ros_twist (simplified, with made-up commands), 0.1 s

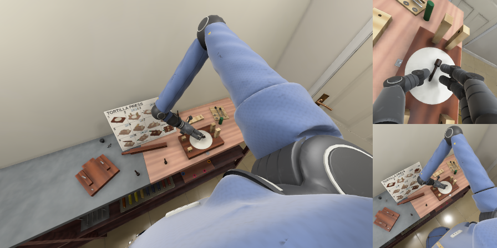R 550 -383 964, -23 -61 -76, -93 -9 36, 21, tips 0 -23 176, 15 21 178, -15 21 179. Base. Head -30 49. Camera 126 -45 1704, 57 -33 -76, -50 -87 0

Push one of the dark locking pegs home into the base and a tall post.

twist: {linear: {x: -0.016, y: -0.048, z: 0.014}, angular: {x: 0.46, y: -0.26, z: -0.09}}
gripper: {position: 0.022}
thumb: {thumb_x: 0.000, thumb_y: 0.000, thumb_z: 0.000}
index: {index_x: 0.000, index_y: 0.000, index_z: 0.000}
middle: {middle_x: 0.000, middle_y: 0.000, middle_z: 0.000}
cmd_vel: {linear: {x: 0.000, y: 0.000}, angular: {z: 0.00}}
head: {pan: 0.00, tilt: 0.00}
